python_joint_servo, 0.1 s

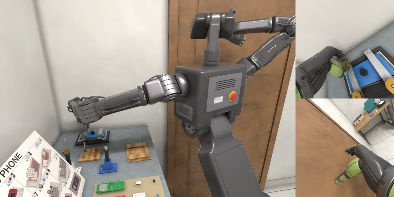R joints 34 144 30 141 -81 115 15, 216 -382 586, 82 -55 -14, -57 -80 -20, 96, tips 15 -12 123, 21 106 124, 4 106 125, -13 107 122, -28 104 102. L joints 54 67 -63 67 96 -46 -28, 538 490 62, -1 1 -100, -95 32 2, 18, tips 16 -32 123, 23 -65 125, 6 -65 125, -10 -42 56, -22 -42 51. Torso joints 433. Base. Camera -529 609 578, 84 -45 -32, -48 -88 -2
right.servo_j([0.589, 2.514, 0.529, 2.457, -1.415, 2.008, 0.264])
right.gripper.move(0.096)
right.move_thumb(0.015, -0.012, 0.123)
right.move_index(0.021, 0.106, 0.124)
right.move_middle(0.004, 0.106, 0.125)
right.move_ring(-0.013, 0.107, 0.122)
right.move_little(-0.028, 0.104, 0.102)
left.servo_j([0.951, 1.165, -1.094, 1.170, 1.678, -0.807, -0.494])
left.gripper.move(0.018)
left.move_thumb(0.016, -0.032, 0.123)
left.move_index(0.023, -0.065, 0.125)
left.move_middle(0.006, -0.065, 0.125)
left.move_ring(-0.010, -0.042, 0.056)
left.move_little(-0.022, -0.042, 0.051)
torso.move(0.433)
base.move(0.000, 0.000, 0.000)

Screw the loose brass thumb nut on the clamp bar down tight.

right.servo_j([0.589, 2.514, 0.529, 2.456, -1.416, 2.008, 0.263])
left.servo_j([0.991, 1.074, -1.052, 0.951, 1.890, -1.012, -1.018])
left.gripper.move(0.003)
left.move_thumb(0.016, -0.046, 0.119)
left.move_index(0.022, -0.057, 0.123)
left.move_middle(0.006, -0.058, 0.122)
left.move_ring(-0.010, -0.044, 0.055)
left.move_little(-0.021, -0.041, 0.051)
